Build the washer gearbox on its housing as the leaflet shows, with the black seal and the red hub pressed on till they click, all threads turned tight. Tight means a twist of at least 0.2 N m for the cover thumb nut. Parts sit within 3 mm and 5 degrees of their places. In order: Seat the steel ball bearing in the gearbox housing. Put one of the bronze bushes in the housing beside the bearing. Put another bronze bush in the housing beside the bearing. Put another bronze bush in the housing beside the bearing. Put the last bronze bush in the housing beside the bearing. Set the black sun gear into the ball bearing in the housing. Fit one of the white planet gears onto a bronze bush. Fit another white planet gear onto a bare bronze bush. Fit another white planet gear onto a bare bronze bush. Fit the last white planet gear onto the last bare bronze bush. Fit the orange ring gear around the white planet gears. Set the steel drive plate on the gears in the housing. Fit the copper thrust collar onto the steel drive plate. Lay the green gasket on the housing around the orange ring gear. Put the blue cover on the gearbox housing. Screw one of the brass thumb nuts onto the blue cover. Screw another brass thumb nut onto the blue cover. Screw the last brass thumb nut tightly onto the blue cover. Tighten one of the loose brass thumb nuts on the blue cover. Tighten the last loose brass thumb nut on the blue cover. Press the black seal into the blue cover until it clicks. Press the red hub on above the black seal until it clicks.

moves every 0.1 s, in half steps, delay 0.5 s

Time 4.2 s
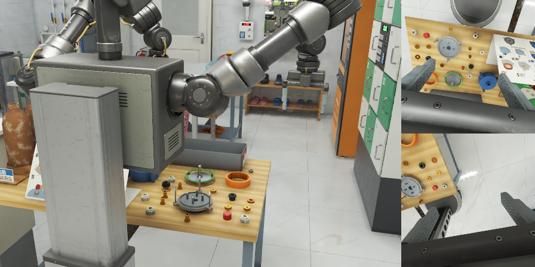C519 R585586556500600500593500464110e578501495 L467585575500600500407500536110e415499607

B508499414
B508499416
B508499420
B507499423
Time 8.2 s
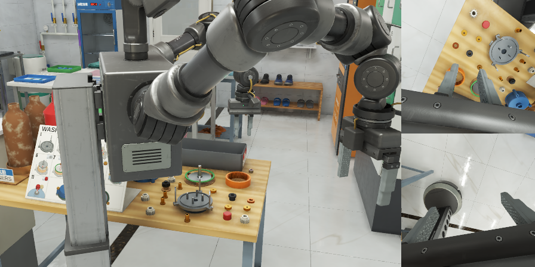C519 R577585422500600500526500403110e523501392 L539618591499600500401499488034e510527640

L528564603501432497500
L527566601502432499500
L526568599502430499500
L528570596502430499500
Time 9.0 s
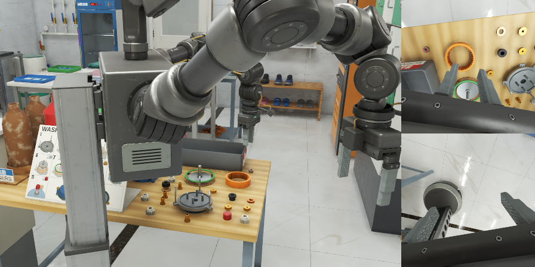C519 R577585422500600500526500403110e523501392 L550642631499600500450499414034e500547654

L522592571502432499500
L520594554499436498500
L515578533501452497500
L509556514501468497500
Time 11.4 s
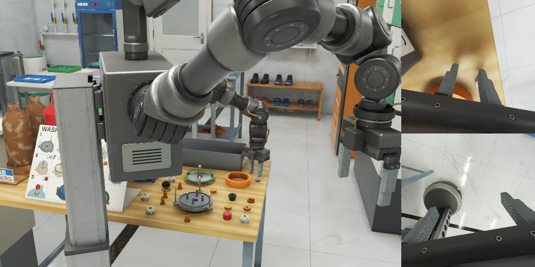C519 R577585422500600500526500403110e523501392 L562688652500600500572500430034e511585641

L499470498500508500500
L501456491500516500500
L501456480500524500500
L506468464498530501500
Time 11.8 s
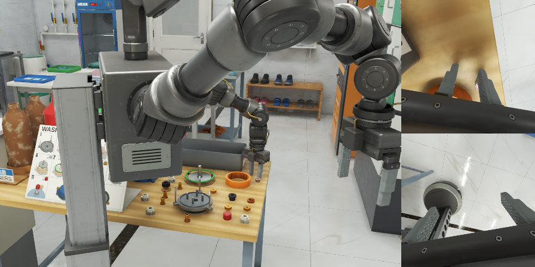C519 R577585422500600500526500403110e523501392 L562688652500600500572500430034e512586640

L507484457498530501500
L507498461500522500500
L505504474500516500500
L501506487
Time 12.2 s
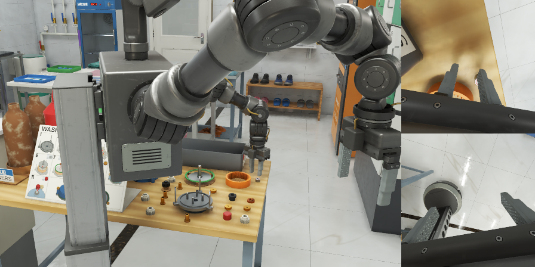C519 R577585422500600500526500403110e523501392 L562684651500600500568500427034e511583642

hold
hold
hold
L501520502
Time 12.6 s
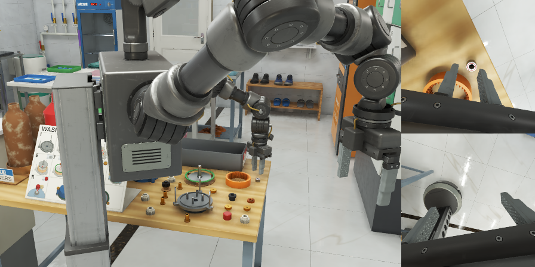C519 R577585422500600500526500403110e523501392 L564680644500600500554500416034e511579643

L499538503
L498544501
L501534502
hold
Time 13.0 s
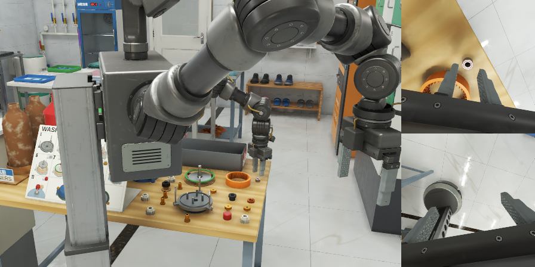C519 R577585422500600500526500403110e523501392 L564681643500600500551500414034e512579642

L500508500
hold
hold
L500498500500500500466
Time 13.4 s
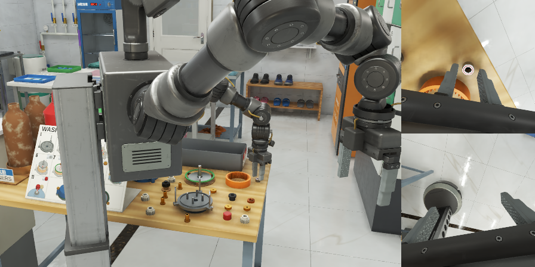C519 R577585422500600500526500403110e523501392 L564687643500600500551500414034e512583640

hold
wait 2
L500500500
hold
L500490500
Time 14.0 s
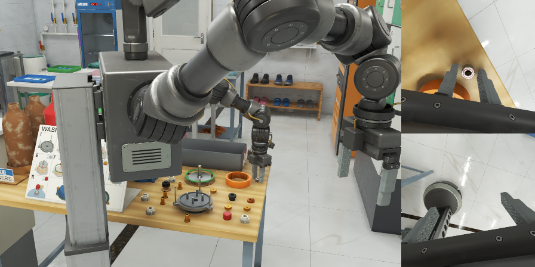C519 R577585422500600500526500403110e523501392 L564689643500600500551500414034e513585639

L500472500
L500460500
L500462500
L498474501
L500486500
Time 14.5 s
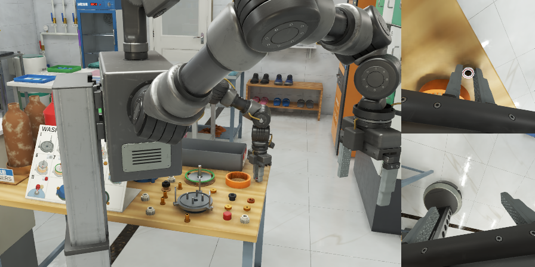C519 R577585422500600500526500403110e523501392 L564688643500600500551500414020e513585639

hold
hold
hold
hold
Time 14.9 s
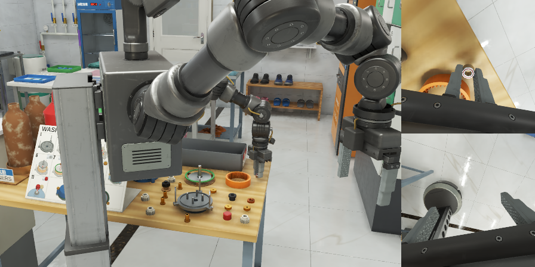C519 R577585422500600500526500403110e523501392 L564683643500600500551500414020e512581642

R500490500e500490500 L498490501e501484502
R500474500e500474500 L498474501e501468502
R500456500e498458501 L500456500e501452502
R498444501e496450501 L500444500e499448503
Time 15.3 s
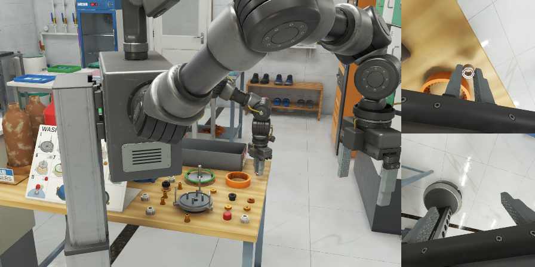C519 R577585422500600500526500403110e523501392 L564681643500600500551500414020e512580642

R498444501e496450501 L500444500e497448503
R498450501e498452501 L500450500e499452503
R500456500e500456500 L500456500e500456500
R500458500e500456500 L500456500e500456500
R500466500e503462497 L500466500e501462497
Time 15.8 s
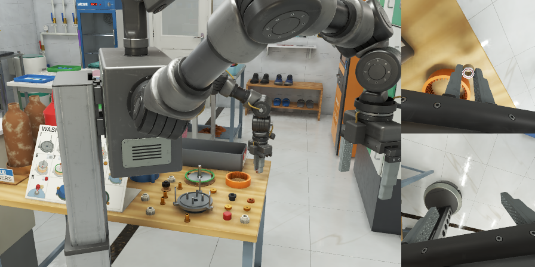C519 R577581422500600500526500403110e523497392 L564677643500600500551500414020e512575643

Re505474496 Le500476496
L500494500
hold
hold
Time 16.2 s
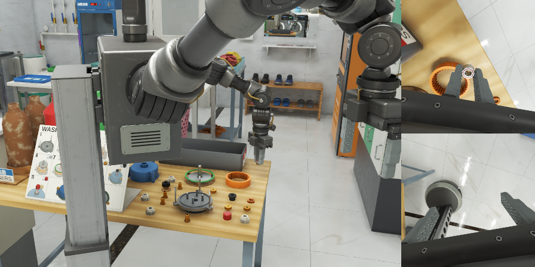C519 R577571422500600500526500403110e523487392 L564667643500600500551500414020e512565643

hold
hold
B496500500
B483500500
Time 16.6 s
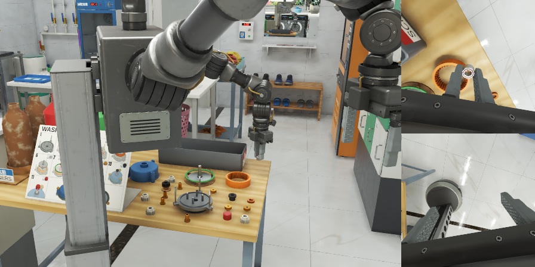C519 R576567422500600500526500403110e523482392 L564662643500600500551500414020e512560642

B467500500
B456500500
B455500500
L489492498 B460500500
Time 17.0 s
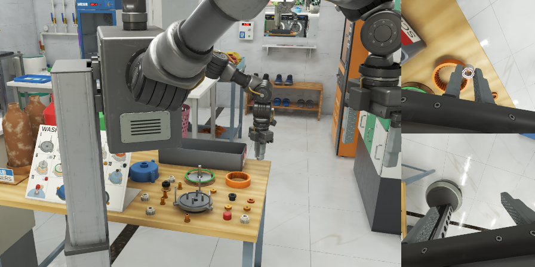C519 R577567422500600500526500403110e523482392 L564662643500600500551500414020e512560642

B474500500
hold
R524508506
hold
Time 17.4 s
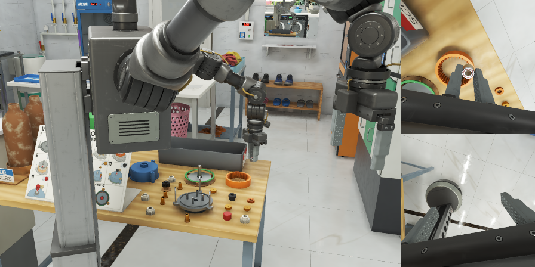C519 R568568420499600500526500403110e512482389 L554663640499600500551500414020e501560639

hold
hold
hold
hold
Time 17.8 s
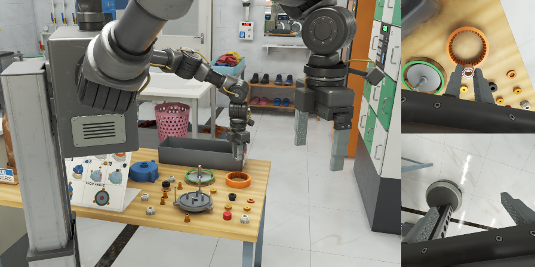C519 R552566415501600500526500403110e501482386 L540661636501600500551500414020e489560636

hold
hold
hold
hold
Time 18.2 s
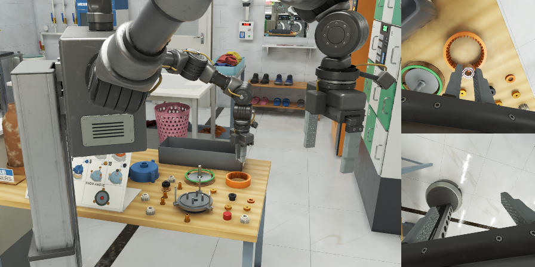C519 R555567416500600500526500403110e502482386 L542662637499600500551500414020e490560636

L481492484
L468488467
L450486446
L436486432
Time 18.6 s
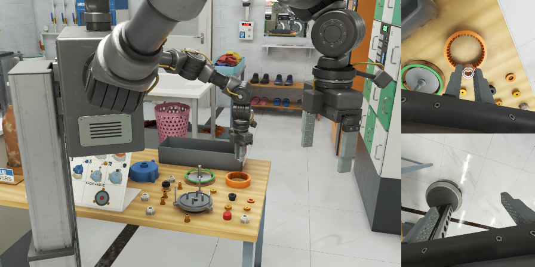C519 R555567416500600500526500403110e501482386 L542663637500600500551500414020e490560636

L426484421
L422484418
L422486416
L422488418
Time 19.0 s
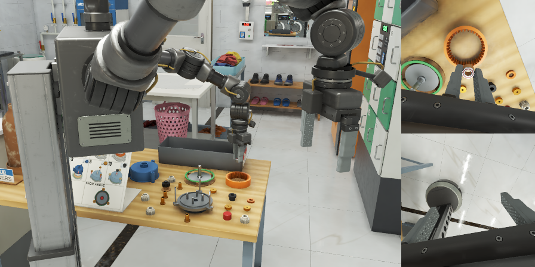C519 R554567416500600500526500403110e501482386 L539661634500600500551500414020e488559639

L424492417e493502505
L422496418
L422506418500500500500
L423518420
